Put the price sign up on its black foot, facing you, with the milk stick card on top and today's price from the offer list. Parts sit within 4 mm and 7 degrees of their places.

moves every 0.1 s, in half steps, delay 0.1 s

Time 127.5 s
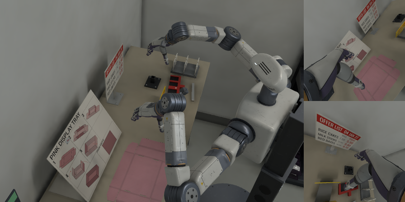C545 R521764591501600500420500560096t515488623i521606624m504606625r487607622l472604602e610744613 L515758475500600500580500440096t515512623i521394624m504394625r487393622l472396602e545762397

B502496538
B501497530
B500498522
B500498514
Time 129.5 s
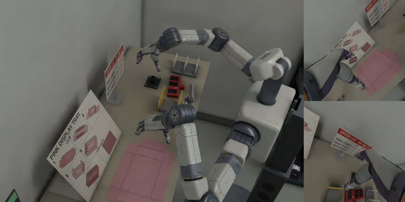C545 R513764579500600500414500551096t515488623i521606624m504606625r487607622l472604602e599744610 L519758463500600500586500449096t515512623i521394624m504394625r487393622l472396602e557762388

hold
hold
hold
hold
hold
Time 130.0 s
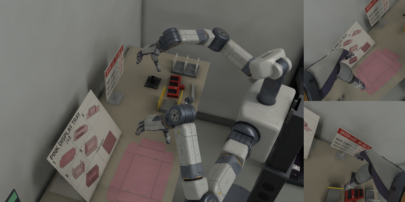C545 R513764579500600500414500551096t515488623i521606624m504606625r487607622l472604602e599744610 L519758463500600500586500449096t515512623i521394624m504394625r487393622l472396602e557762388

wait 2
Ri501500500r500487501l500497502
Ri502500500m501500500r500460494l502476507
Ri502500500m502500500r502440468l506444494
Rm502500500r503451451l507440465
Rr502478455l504465454
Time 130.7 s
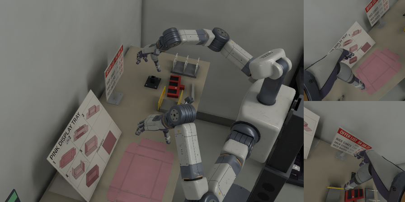C545 R513764579500600500414500551096t515488623i523605624m505606625r488551601l476558604e599744610 L519758463500600500586500449096t515512623i521394624m504394625r487393622l472396602e557762388

Rr501496477l501493468
hold
Rr500500498l501499497
R500502497r500500498l501500498
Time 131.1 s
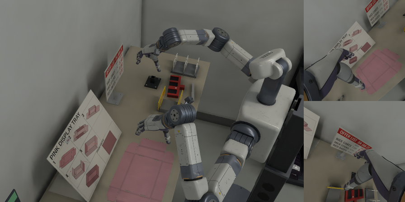C545 R513764579500600500414500551096t515488623i523606624m506606625r490540568l479539562e599744610 L519758463500600500586500449096t515512623i521394624m504394625r487393622l472396602e557762388

R499506494492500501500
R500514487480500502500l500501498
R500522482467500502500e508528519
R502530473455502504500e516534528
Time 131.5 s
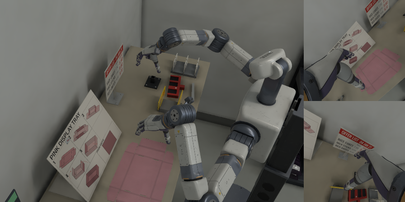C545 R512766576499599489414505551096t515488623i523606624m506606625r490540566l479539560e599747612 L519758463500600500586500449096t515512623i521394624m504394625r487393622l472396602e557762388

R505530465442504504500e519546534
R510526459427508504500e524558540
R514516457413512502500e531568544
R519504461402516500500e542576547
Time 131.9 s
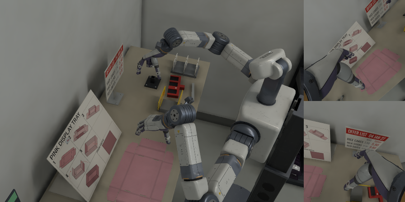C545 R513771568496588453416522549096t515488623i523606624m506606625r490540566l479539560e602754617 L519758463500600500586500449096t515512623i521394624m504394625r487393622l472396602e557762388

R525486469390522495500e549588548
R531466484382526489500e560592547
R535448508375530483500e570590544
R541436536366534478500e582594542
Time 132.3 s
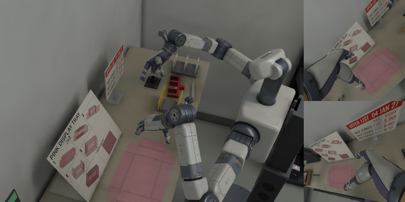C545 R518765561487535407424556532096t515488623i523606624m506606625r490540566l479539560e611770626 L519758463500600500586500449096t515512623i521394624m504394625r487393622l472396602e557762388

R544430567361536471500e596598537
R549426602356534465500e604588531
R552434633354532461500e616578525
R555448656351528458500e621566519
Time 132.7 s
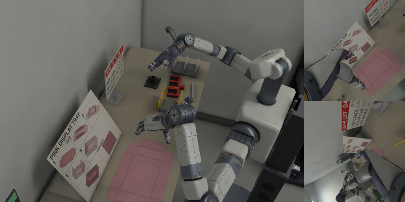C545 R527746579459446427443578475096t515488623i523606624m506606625r490540566l479539560e634790634 L519758463500600500586500449096t515512623i521394624m504394625r487393622l472396602e557762388

R561468672349526457500
R566492675352522456500
R568516669356520457500
R570536658360518460500
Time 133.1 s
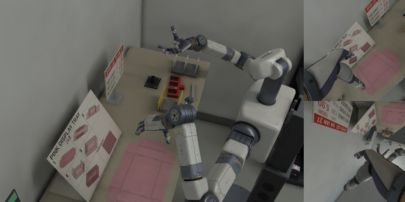C545 R538743615432427505453539421096t515488623i523606624m506606625r490540566l479539560e659798636 L519758463500600500586500449096t515512623i521394624m504394625r487393622l472396602e557762388

R571554638364516461500
R568568615370516463500
R566580590379516465500
R563586565384518467500
